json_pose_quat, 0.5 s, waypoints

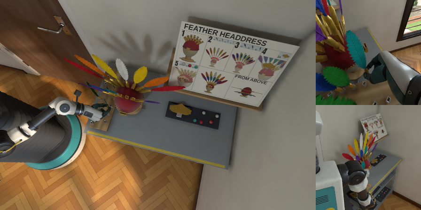R 503 -443 126, 70 1 -72, -2 -100 -4, 1, tips 15 35 124, 16 56 125, 7 45 63, -10 42 56, -22 42 51. Base. Camera 467 -831 1171, 21 19 -96, 69 -72 1
{"arm": {"position": [0.503, -0.443, 0.126], "rotation": [0.014, -0.926, 0.019, -0.376], "gripper": 0.001, "thumb": [0.015, 0.035, 0.124], "index": [0.016, 0.056, 0.125], "middle": [0.007, 0.045, 0.063], "ring": [-0.010, 0.042, 0.056], "little": [-0.022, 0.042, 0.051]}, "base": [0.000, 0.000, 0.000]}

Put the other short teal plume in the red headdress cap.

{"arm": {"position": [0.512, -0.501, 0.195], "rotation": [0.180, -0.927, -0.166, -0.284], "gripper": 0.000, "thumb": [0.016, 0.046, 0.121], "index": [0.018, 0.046, 0.121], "middle": [0.007, 0.044, 0.063], "little": [-0.022, 0.041, 0.051]}}
